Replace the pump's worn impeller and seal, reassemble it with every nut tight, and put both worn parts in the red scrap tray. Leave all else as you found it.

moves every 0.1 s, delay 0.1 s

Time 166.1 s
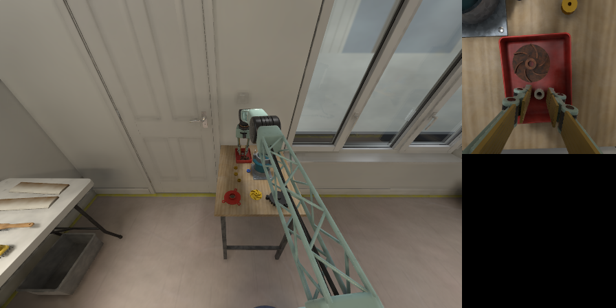C538 R524698515500600500402500518030e534582402

hold
hold
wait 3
R500484500
R499468499500502500500
R497456491500510500500
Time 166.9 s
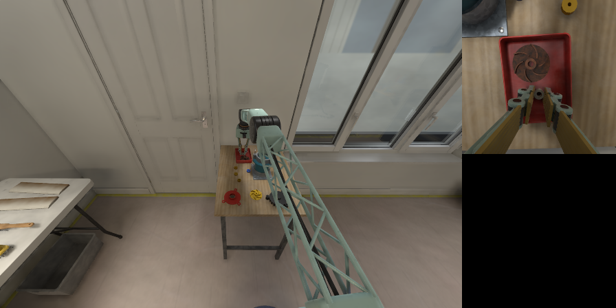C538 R524697515500600500402500518020e534580401

R495459483500519500500
R494466473499523500500
R492479465499521500500
R490494458498519500500
R488499454498519500500
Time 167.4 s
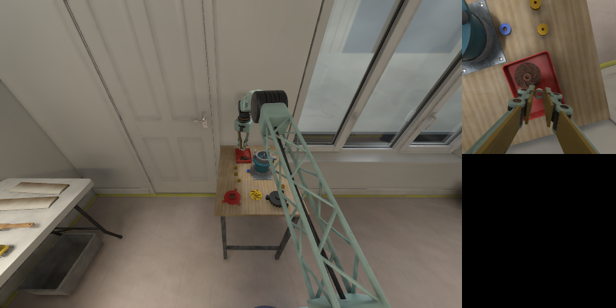C538 R521679505500600502411499546020e533550395

R488498448498522500500
R488499442498524500500
R491499435497526500500
R494499431497528500500
R499500429497529500500
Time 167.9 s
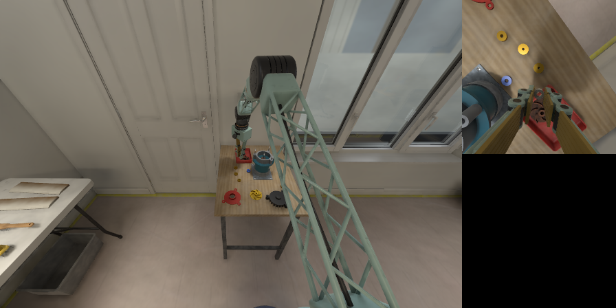C538 R516678477500600503437498578020e529523382

R504499428497529500500
R511500429496529501500
R516502431496530501500
R518516439496532501500
R516533449496534500500
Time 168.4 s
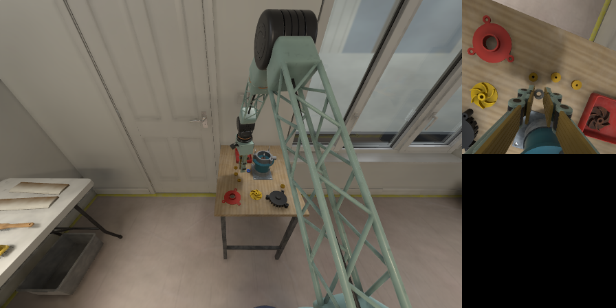C538 R518678441500600503485497599020e530500367

R510543469496528499500
R504541487497518499500
R500532498499509499500
R500524501500503500500
R500511501
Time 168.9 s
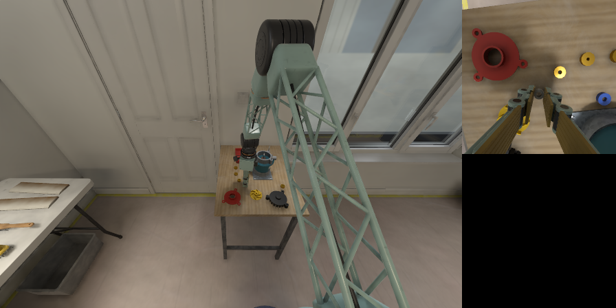C538 R523696425500600499526501596020e530507372

hold
hold
R500501500500500500515
hold
hold
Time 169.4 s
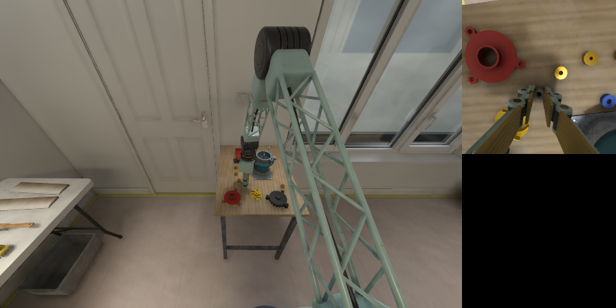C538 R523699426500600500527500596020e530509374

hold
R500498500
R500487500
R500471500
R500453500500503500500
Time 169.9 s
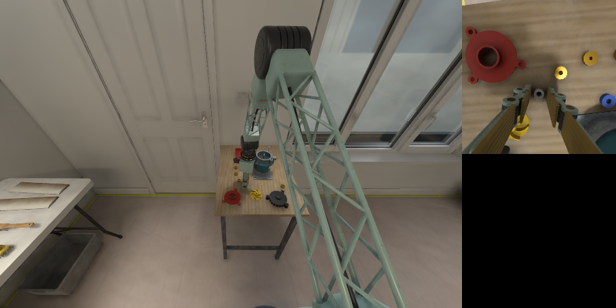C538 R523698426500600500527500596036e530508372

R500442500500507500500
R500436499499510500500
R500434500499511500500
R503436505499512500500
R508437510499513500503
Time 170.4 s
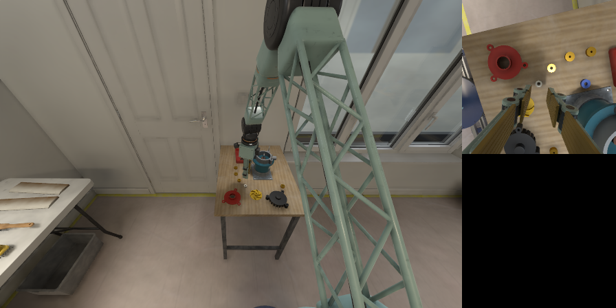C538 R523669426500600501538499592036e533488357

R518445521498514500500
R528455530498515500500
R537471541499515500500
R542485546499514500500
R545496550500513500500
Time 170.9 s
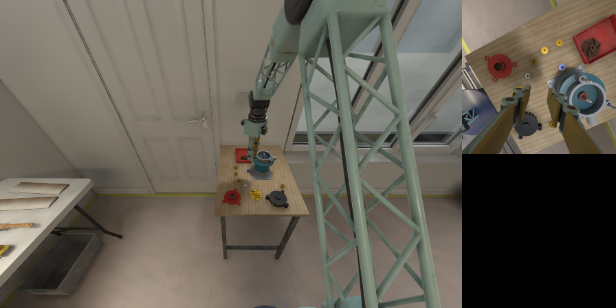C538 R533643438500600500560500580039e541480349

R545502550500512499500
R541510544501512499500
R534521537502512499500
R521529523502510499500
R508529509502507498500
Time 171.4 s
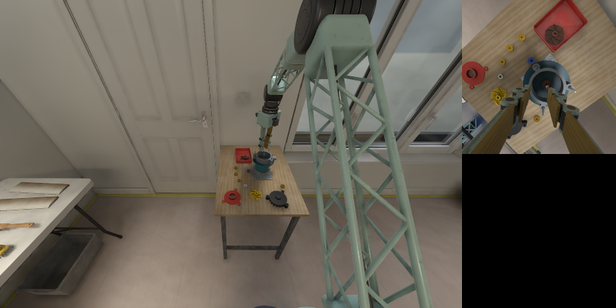C538 R554645460499600498576502565039e552495363

R501520502
R501509500502501499500
R501501500
hold
R500502500
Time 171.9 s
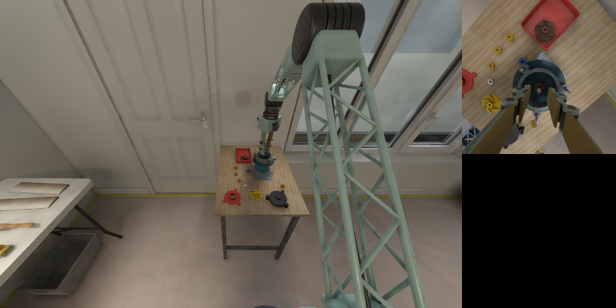C538 R556653463500600500580501560039e553499367

R500513500
R500525500
R500533500
R500531500
R500522500
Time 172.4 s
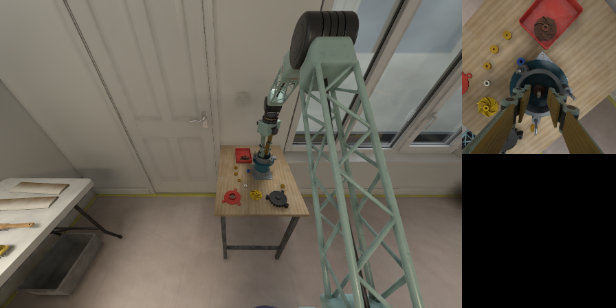C538 R556661463500600499580501560039e553503371

R500513500
hold
R500500500
hold
R500500500500500500481
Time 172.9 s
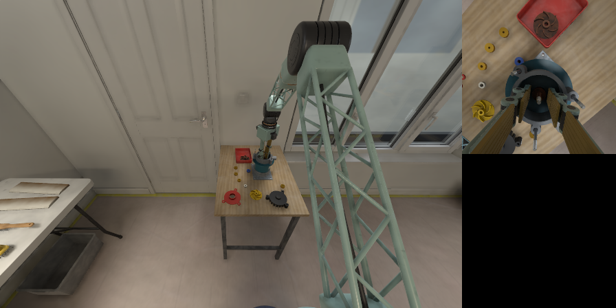C538 R556668462500600500580500560039e553507373

hold
hold
hold
hold
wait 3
R500491500
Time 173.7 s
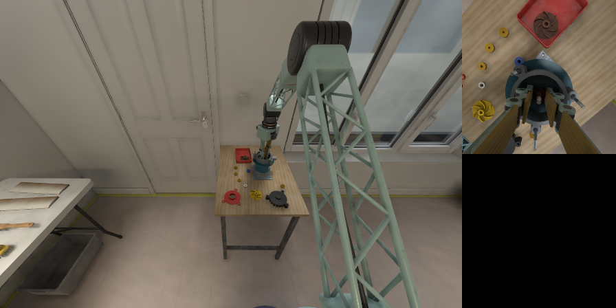C538 R556668462500600500580500560028e553507373

R500481500
R500473500
R500474500
R500474500
R500474500
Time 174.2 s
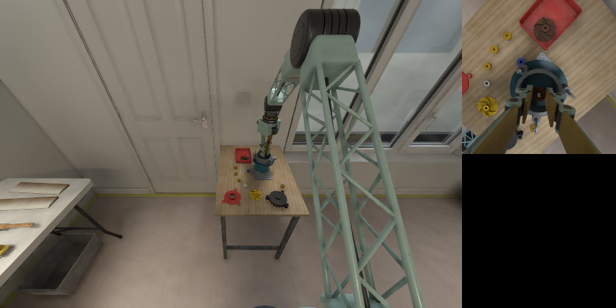C538 R556657463500600500580500560028e553502369

R500474500
R499475502
R493473511500503500500
R486476523500506500500
R476485538499508499500
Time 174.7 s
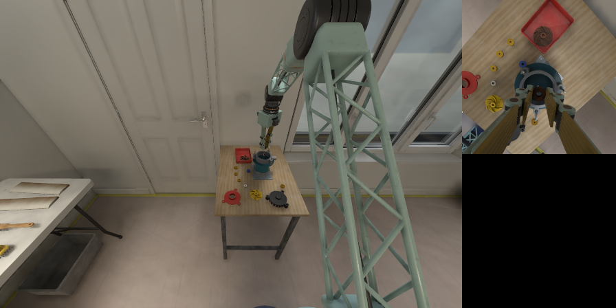C538 R554643466500600501581500558028e553496365

R468496550499508500500
R464503556500508500500
R464505556502508500500
R466508553503508500500
R468514550503508500500
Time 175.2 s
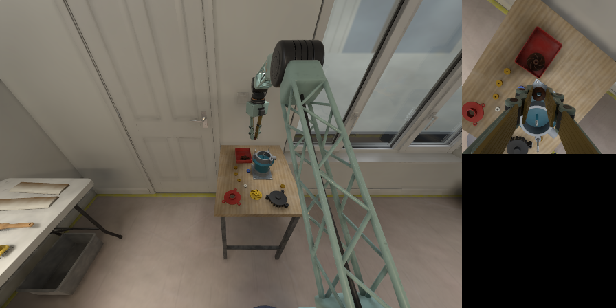C538 R538641491500600498589501546028e544516379

R472523544503509501500
R476530538503509501500
R480538532502509501500
R483549527502509501500
R487560520502509500500
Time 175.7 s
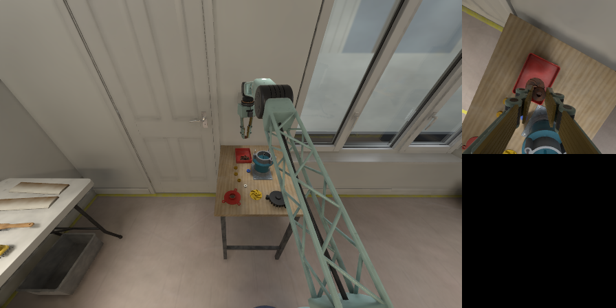C538 R526654510500600498595500531028e536548394

R493565512502509500500
R497562506502508500500
R499551502502506501500
R499536501502504501500
R500518500
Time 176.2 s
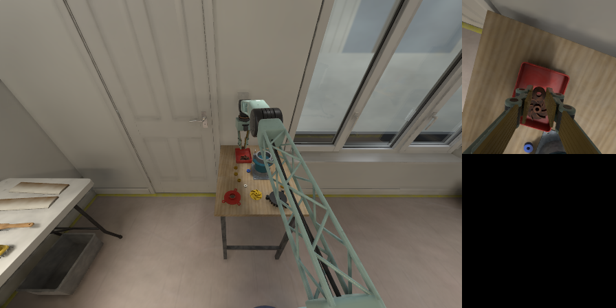C538 R523683514500600499598500518028e534572400

R500505500501501500500
hold
hold
R500511500
R500520500
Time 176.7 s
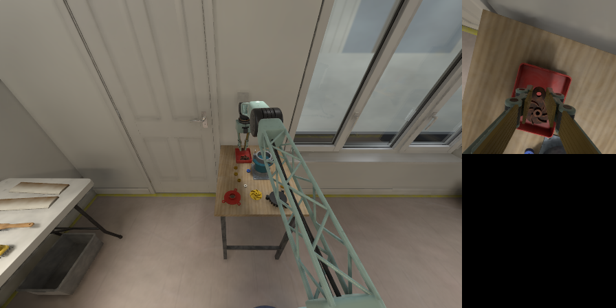C538 R523686515500600500599500517028e534572400

R500527500
R501525500
R501519500
R500514500
hold
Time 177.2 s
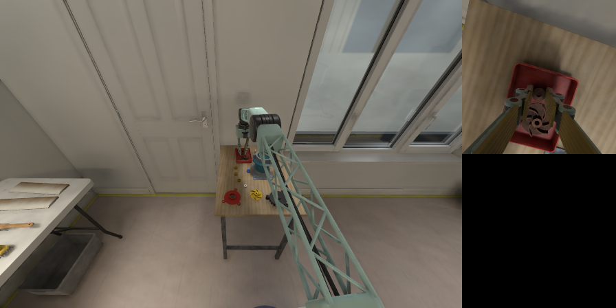C538 R523697514500600500599500517028e534580401

hold
R500500500
hold
R500500500500500500515
hold
hold
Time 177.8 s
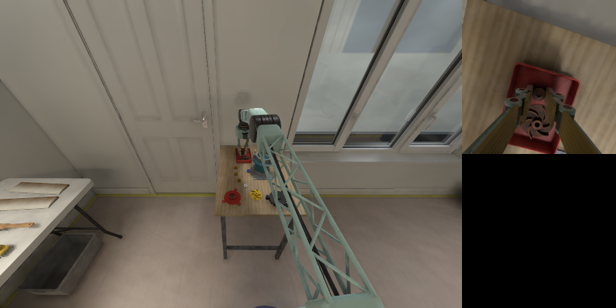C538 R523698515500600500599500517028e534580402

hold
R500498500
R500485500
R500469499500502500500
R500458495501511500500
